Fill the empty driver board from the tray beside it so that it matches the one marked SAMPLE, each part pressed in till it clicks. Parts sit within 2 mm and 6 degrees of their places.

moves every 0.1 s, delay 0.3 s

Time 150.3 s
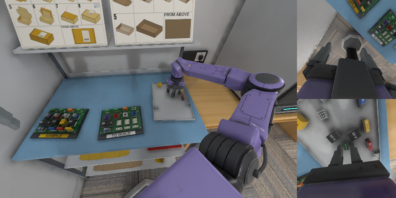C547 R542636383500600500598500482026e597564322 L401567281500600500582500557094e392525198 E465548

hold
R500500500500500500474
hold
hold
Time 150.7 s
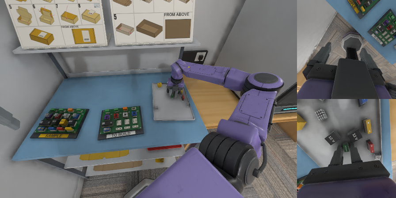C547 R542637383500600500598500482026e597564322 L401567281500600500582500557094e392525198 E465548

hold
R500499500
R500493500500503500500
R498485499500507500500
R490476495500513500500
R480470490500518500500
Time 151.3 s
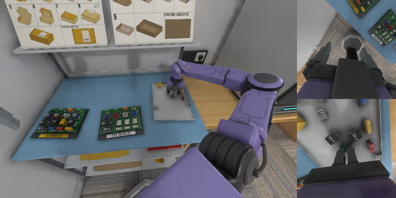C547 R542637383500600500598500482013e597564322 L401567281500600500582500557094e392525198 E465548

R467473485500522500500
R459480482499523500500
R453489479499524500500
R451495479499524500500
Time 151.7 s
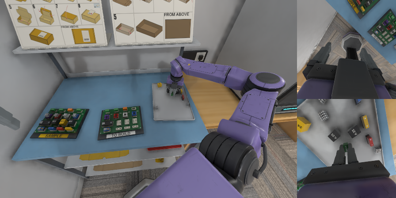C547 R538630381500600501595500468013e596562322 L401567281500600500582500557094e392525198 E465548

R449498478500524501500
R449499478500524501500
R449500477500524501500
R449500478500524501500
